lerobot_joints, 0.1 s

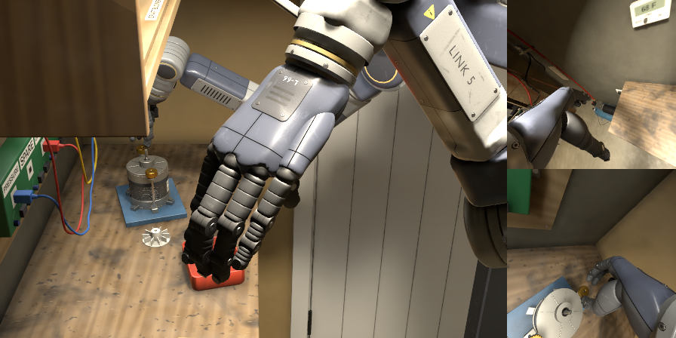R joints 65 48 -35 81 1 -95 44, 432 -611 998, 0 1 -100, 21 -98 -1, 29, tips 15 25 124, 23 69 125, 7 69 125, -10 40 66, -22 39 60. L joints 23 104 -28 51 33 -110 27, 626 278 1353, 4 -8 -100, -93 -36 -1, 96, tips 15 12 123, 21 -106 124, 4 -106 125, -13 -107 122, -28 -104 102. Torso joints 632. Base. Camera 850 722 1678, -40 -78 -48, -89 46 0
{"right_j1.pos": 65.3, "right_j2.pos": 48.4, "right_j3.pos": -34.7, "right_j4.pos": 81.1, "right_j5.pos": 0.9, "right_j6.pos": -95.4, "right_j7.pos": 44.0, "right_grip.pos": 30, "right_thumb_x.pos": 15.1, "right_thumb_y.pos": 24.8, "right_thumb_z.pos": 124.4, "right_index_x.pos": 23.4, "right_index_y.pos": 69.1, "right_index_z.pos": 125.2, "right_middle_x.pos": 6.8, "right_middle_y.pos": 69.0, "right_middle_z.pos": 125.0, "right_ring_x.pos": -9.9, "right_ring_y.pos": 39.9, "right_ring_z.pos": 66.0, "right_little_x.pos": -21.6, "right_little_y.pos": 38.7, "right_little_z.pos": 59.7, "left_j1.pos": 22.6, "left_j2.pos": 103.8, "left_j3.pos": -28.5, "left_j4.pos": 50.8, "left_j5.pos": 33.1, "left_j6.pos": -109.5, "left_j7.pos": 27.4, "left_grip.pos": 100, "left_thumb_x.pos": 15.1, "left_thumb_y.pos": 12.0, "left_thumb_z.pos": 123.1, "left_index_x.pos": 21.1, "left_index_y.pos": -105.6, "left_index_z.pos": 124.2, "left_middle_x.pos": 4.0, "left_middle_y.pos": -106.2, "left_middle_z.pos": 125.3, "left_ring_x.pos": -12.5, "left_ring_y.pos": -106.9, "left_ring_z.pos": 121.5, "left_little_x.pos": -28.1, "left_little_y.pos": -104.4, "left_little_z.pos": 102.2, "t1.pos": 632.2, "forward.pos": 0.0, "left.pos": 0.0, "turn_left.pos": 0.0}

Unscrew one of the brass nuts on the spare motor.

{"right_j1.pos": 65.3, "right_j2.pos": 46.6, "right_j3.pos": -35.1, "right_j4.pos": 80.5, "right_j5.pos": 0.0, "right_j6.pos": -93.3, "right_j7.pos": 44.4, "right_grip.pos": 30, "right_thumb_x.pos": 15.2, "right_thumb_y.pos": 27.2, "right_thumb_z.pos": 124.4, "right_index_x.pos": 23.3, "right_index_y.pos": 67.6, "right_index_z.pos": 125.2, "right_middle_x.pos": 6.8, "right_middle_y.pos": 67.1, "right_middle_z.pos": 125.0, "right_ring_x.pos": -9.9, "right_ring_y.pos": 40.1, "right_ring_z.pos": 65.5, "right_little_x.pos": -21.4, "right_little_y.pos": 38.7, "right_little_z.pos": 59.7, "left_j1.pos": 22.6, "left_j2.pos": 103.8, "left_j3.pos": -28.5, "left_j4.pos": 50.8, "left_j5.pos": 33.1, "left_j6.pos": -109.5, "left_j7.pos": 27.4, "left_grip.pos": 100, "left_thumb_x.pos": 15.1, "left_thumb_y.pos": 12.0, "left_thumb_z.pos": 123.1, "left_index_x.pos": 21.1, "left_index_y.pos": -105.6, "left_index_z.pos": 124.2, "left_middle_x.pos": 4.0, "left_middle_y.pos": -106.2, "left_middle_z.pos": 125.3, "left_ring_x.pos": -12.5, "left_ring_y.pos": -106.9, "left_ring_z.pos": 121.5, "left_little_x.pos": -28.1, "left_little_y.pos": -104.4, "left_little_z.pos": 102.2, "t1.pos": 632.2, "forward.pos": 0.0, "left.pos": 0.0, "turn_left.pos": 0.0}
